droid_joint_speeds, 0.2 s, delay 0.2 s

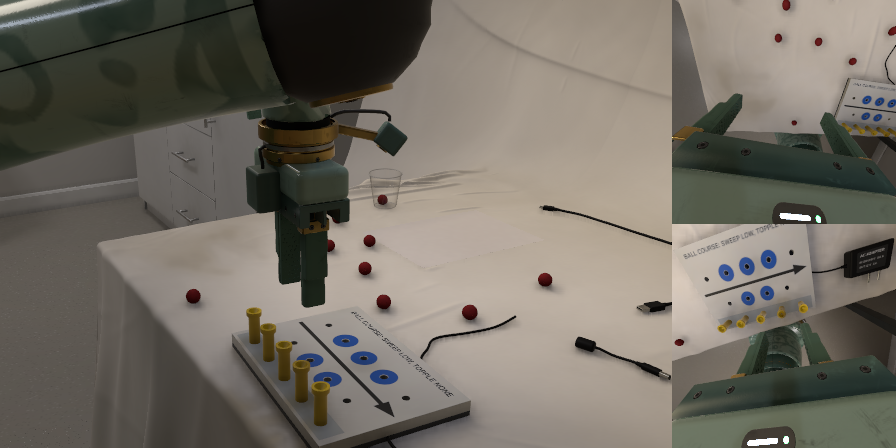R joints 123 30 -105 116 -107 93 -132, 449 -98 891, 0 0 -100, 12 -99 0, 46. L joints 119 58 -89 110 137 -119 96, 509 281 970, 10 1 -100, 5 -100 -1, 110. Torso joints 200. Base. Camera 281 -691 1168, 31 89 -34, 95 -32 0

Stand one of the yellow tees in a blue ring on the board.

[-0.16, -0.04, -0.10, -0.04, -0.15, -0.14, 0.08, 0.71, -0.48, -0.24, 0.15, -0.63, -0.76, 0.51, -0.54, 0.36, 0.000, 0.000, 0.000, 0.00]
